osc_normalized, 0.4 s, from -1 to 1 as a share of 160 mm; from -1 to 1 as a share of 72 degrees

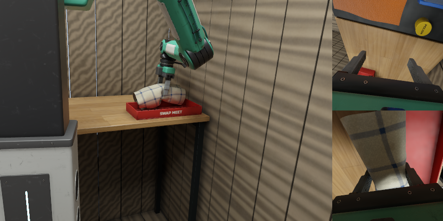R 595 -424 86, -3 12 -99, -98 -21 0, 68. L 556 82 171, -9 -33 -94, 97 20 -16, 95. Base. Camera -715 -153 373, 94 -21 -28, -20 -98 5

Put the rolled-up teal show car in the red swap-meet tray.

[-0.364, -0.080, -0.174, 0.000, 0.000, 0.000, 0.09, -0.002, -0.002, 0.001, -0.001, -0.001, -0.002, -0.73, 0.000, 0.000, 0.000]
